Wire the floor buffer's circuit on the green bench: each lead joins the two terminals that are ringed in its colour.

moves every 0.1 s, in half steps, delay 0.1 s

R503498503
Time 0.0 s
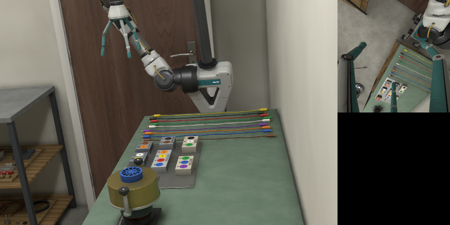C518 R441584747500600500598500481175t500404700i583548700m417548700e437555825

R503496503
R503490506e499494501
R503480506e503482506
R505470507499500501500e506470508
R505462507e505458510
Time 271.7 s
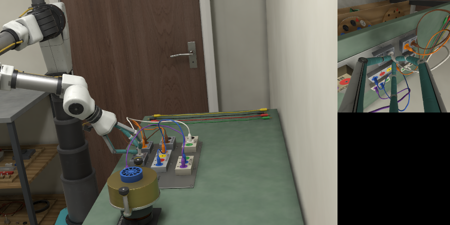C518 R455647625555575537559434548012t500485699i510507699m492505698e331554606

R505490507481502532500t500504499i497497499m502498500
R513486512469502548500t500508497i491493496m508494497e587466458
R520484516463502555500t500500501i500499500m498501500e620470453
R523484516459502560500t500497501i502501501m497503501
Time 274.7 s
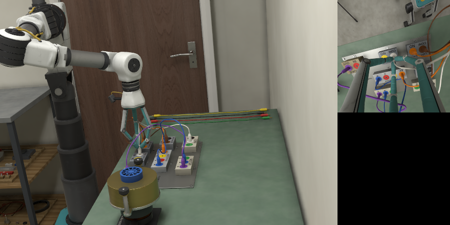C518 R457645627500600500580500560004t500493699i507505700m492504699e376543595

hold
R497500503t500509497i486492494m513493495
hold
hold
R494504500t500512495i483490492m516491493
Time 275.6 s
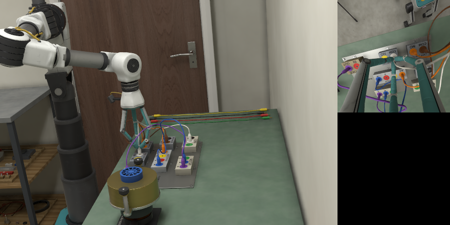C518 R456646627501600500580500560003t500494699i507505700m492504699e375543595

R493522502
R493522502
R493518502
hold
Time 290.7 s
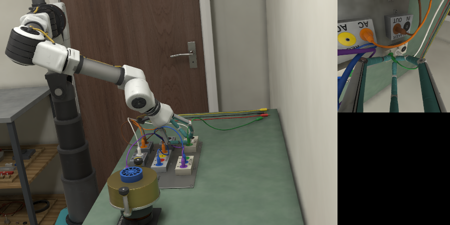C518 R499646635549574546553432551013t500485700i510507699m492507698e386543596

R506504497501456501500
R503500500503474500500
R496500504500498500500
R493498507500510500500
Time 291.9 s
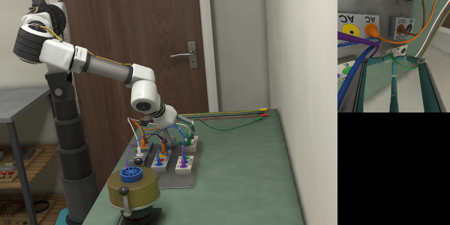C518 R500647635542574553546433558013t500485699i511507699m491507698e392543596

R514482521445500542500t500501500i501500500m499500501
R518482522440500545500t500498501m498501501
R518484522438502546500i502503501
R518484522445502542500m499501501
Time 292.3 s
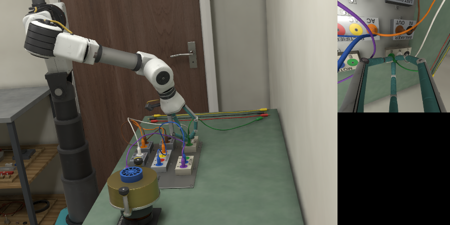C518 R500646636522593529557464573012t500489699i511505699m489506699e402539599

R514486521455502534500m500501500
R508490512470502521500
hold
Ri499500500
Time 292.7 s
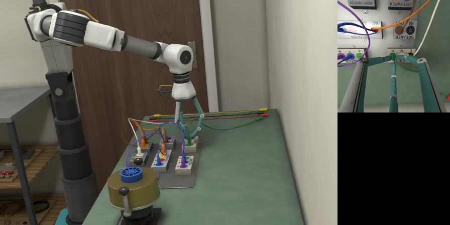C518 R502645638501600502562498578014t500487699i512507700m488507700e421535607

R496496502
hold
hold
hold
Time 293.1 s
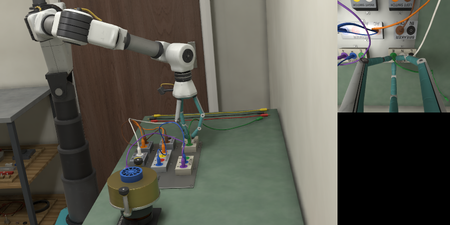C518 R502645637500600499562500578013t500487699i511507700m488507700e422535608

Rt500502500i497498500m503498500
Rt500504500i495497500m504497500
Rt500504500i495497500m504497500
Rt500504501i495497500m505497500
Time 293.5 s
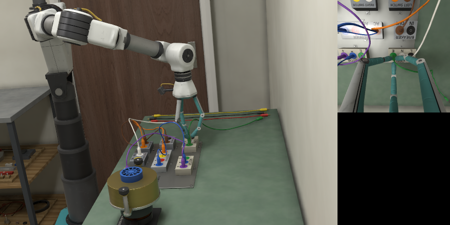C518 R502645637500600499562500578009t500489699i509505700m491505700e422535608

Rt500501500i498499499m501499500
Rt500506498i491495496m508495497
Rt500512495i484491493m515491493
Rm515492494
hold
R499500501
hold
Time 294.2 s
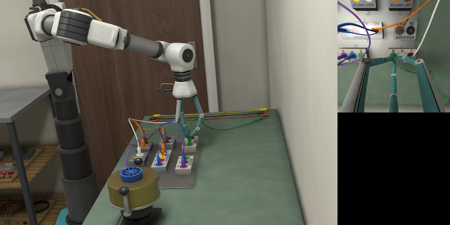C518 R502644637500600499562500578003t500492699i507504700m493504700e422535608

R499502501
Rt500512496i483490493m516491493
Rt500513495i482489492m517490492
Rt500514494i480488491m519489491
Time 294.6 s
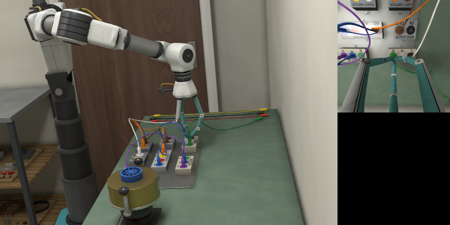C518 R502645638500600499562500578003t500492699i507504700m493504700e422535608

hold
Rt500514495
R494502500
R491504498
R490508496
R490514496
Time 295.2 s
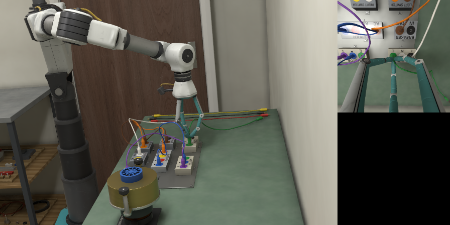C518 R501645637500600500562500578002t500493699i507504700m493504699e422535608

R490518499
R492522500
R492524500
hold
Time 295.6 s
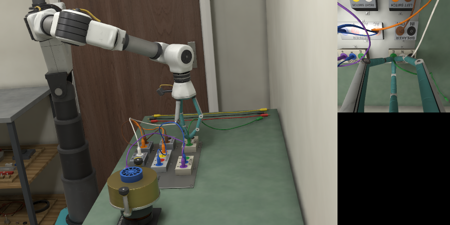C518 R501645637501600500562500578003t500493699i507504700m493504699e421536607

R494518500
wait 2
R494516500
R494518500
hold
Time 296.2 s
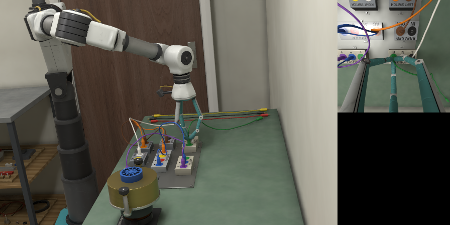C518 R501646637501600499562500578003t500492699i506504699m493504699e422536607

hold
hold
R493510499t500512496i483490493m517491493
R493504499t500504498i493496496m507496497
R494500500t500494500i504502499m496503499
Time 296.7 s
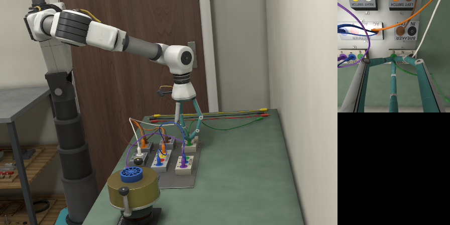C518 R501646637501600500562500578003t500492699i506504699m493504699e422536607

R494496500t500490501i509504500m493505500
R494476500t500490501i509505501m492505501
R496446502t500495501
R499402504i502501500m498501500
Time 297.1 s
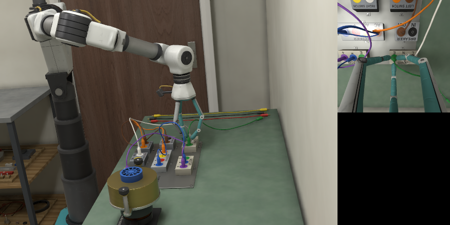C518 R500645637500600500563500578022t500482699i515508699m485509699e421536607

R500370506500496500500t500501500
R506356511497484503500i499499500m501499500e490456499
R516362521492470506500e515450514
R538390535486452509500e554452536
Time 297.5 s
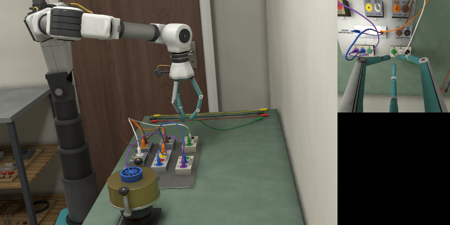C518 R501625637500600499559501581022t500483699i515509699m485509699e417531605

R557422550483440509500e579456553
R569462561481432509500
R572488564479430508500
R568508565478428504500
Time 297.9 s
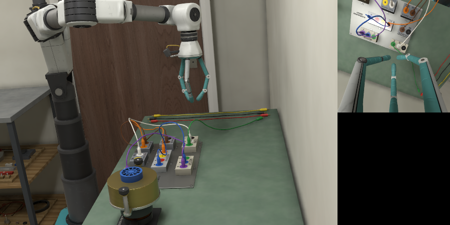C518 R510613644497599489528512595021t500483699i515508699m485508699e428523613

R565518562477426501500
R560522558477424498500
R557522556477422495500e549504548
R556522554477422492500
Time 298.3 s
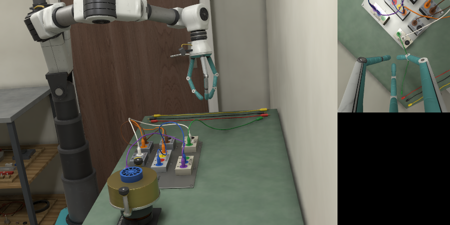C518 R522616653504597476486525596021t500483699i515508699m485508699e441523624

R553520554477422490500
R552522553478422488500
R552522550481422485500
R550522549482422484500e504516501
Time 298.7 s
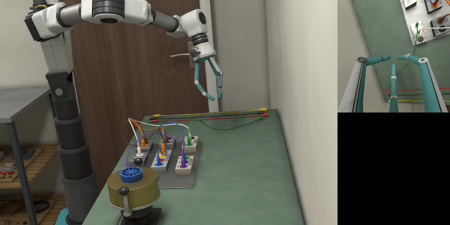C518 R533620662522592469447538576021t500483699i515508699m485508699e447524630

R550520546485422481500e495532487
R550522546486422479500e489542479
R551522545489422479500e485548475
R554524545491422478500e482546472
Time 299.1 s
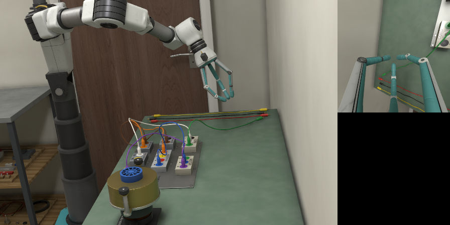C518 R543623670544586475425550542021t500483699i515508699m485508699e448528630

R556524543495422476500e481542474
R556528543496422475500e482540475
R555536540499422475500
R557546539502424474500
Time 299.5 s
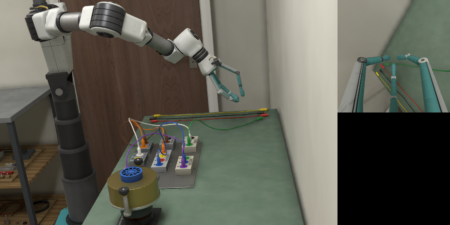C518 R554627679561579496421561504021t500483699i515508699m485508699e445534626

R558556537505426477500
R557566536506430479500
R554570533508434480500
R545570528509444484500
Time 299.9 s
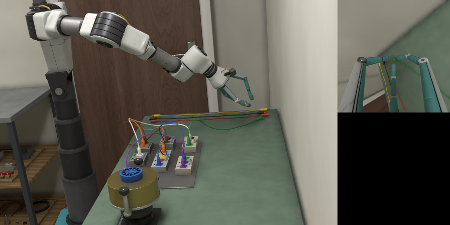C518 R564637687566571525434571474021t500483699i515508699m485508699e445542626

R535566521509456487500
R525552517505472491500
R515540514
R509522511
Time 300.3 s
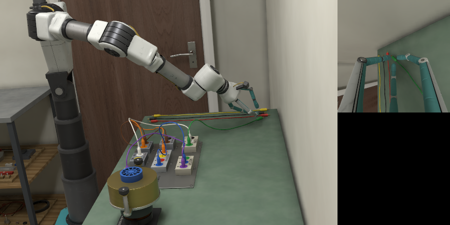C518 R570647691562565544447576463021t500483699i515508699m485508699e450552633

R503508506501498499500
hold
hold
hold
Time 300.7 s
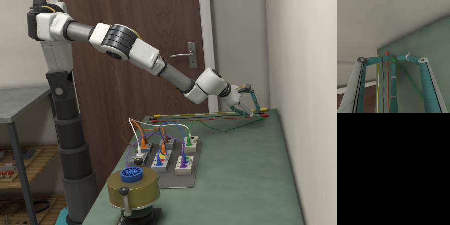C518 R571650692562564545448577462021t500483699i515508699m485508699e451555635

hold
R502506515
R507518528
R512530541
R512538541
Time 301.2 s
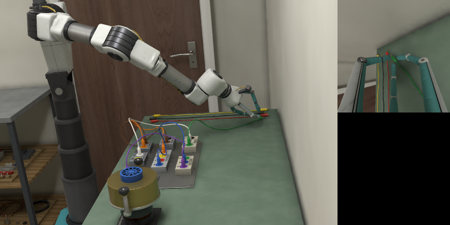C518 R572651695562564545448577462021t500483699i515508699m485508699e452556637

R507536531
R502532518
hold
R497508503
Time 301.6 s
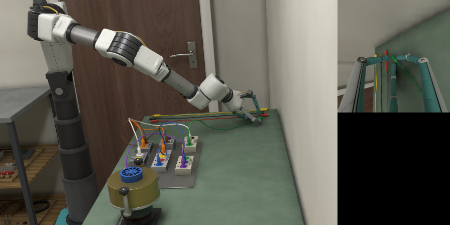C518 R574657699562564545448577463020t500483699i514507699m486507699e454562642

Ri501503501m499503501
Ri501504501m499504501
Rm499505501
Ri502505501
Rt500502500i484494495m516495495
hold
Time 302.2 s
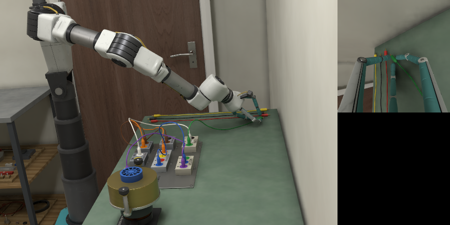C518 R574657699562564545448577463019t500483699i514506699m486506699e454563643

Ri488495496m512495496
Ri492500498m507501499
Ri493502498m507502499
hold
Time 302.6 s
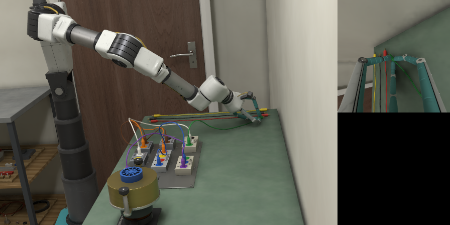C518 R574658699562564545448577463008t500485699i508502697m492502697e454563643

hold
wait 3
R497492503
R497482503
R497472503
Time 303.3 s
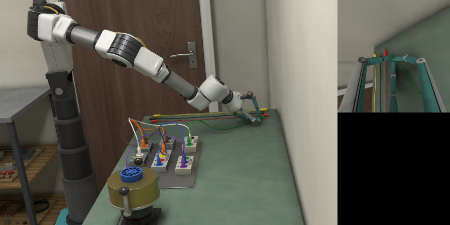C518 R574658699562564545448577462009t500485699i508503697m492503698e454563643

R499464501
R497466500
R497472500
hold
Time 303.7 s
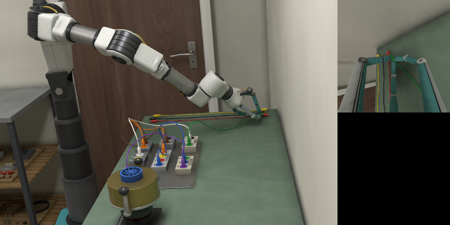C518 R574654699562564545448577462009t500485699i508504697m492504698e454560641

R497490503
hold
hold
hold
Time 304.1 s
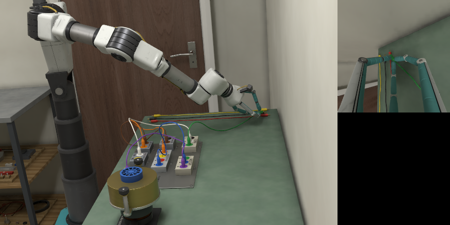C518 R574652699562564545448577462009t500485699i508504697m492504698e454558640

R496510502
R496522502
R496530502
R496526502
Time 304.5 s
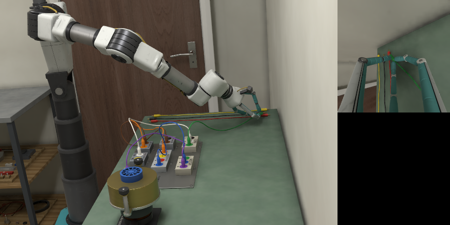C518 R574654699562564545448577462009t500485699i508504697m492504698e454559641

R497518500
R496510502
hold
R497500503
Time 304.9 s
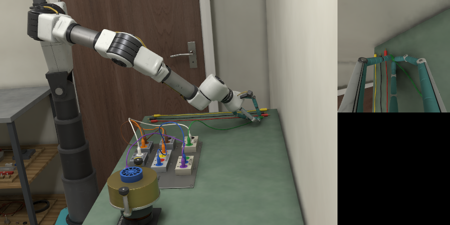C518 R574658699562564545448577462009t500485699i508504697m492504698e454563642

hold
hold
hold
Rt500498500i508505503m493505502
Ri509506503m491506502
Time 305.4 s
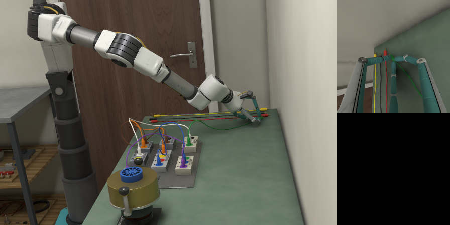C518 R574658699562564545448577462009t500485699i508504697m492504698e454563642

Ri510506503m490506502
Ri508505502m492505502
Ri506505502m494505502
Ri505505502
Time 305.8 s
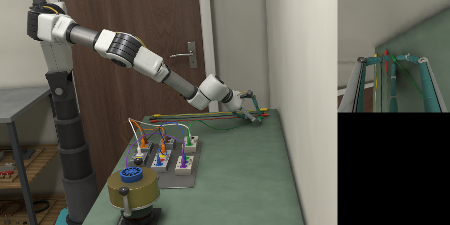C518 R574657699562564545448577463021t500483699i515507699m485507699e454563642

Rm496505502
Ri504505502
R496500502m497505502
R496494502i504506502m497506502
R497492500
R497492500499502501500i502505501m498505501
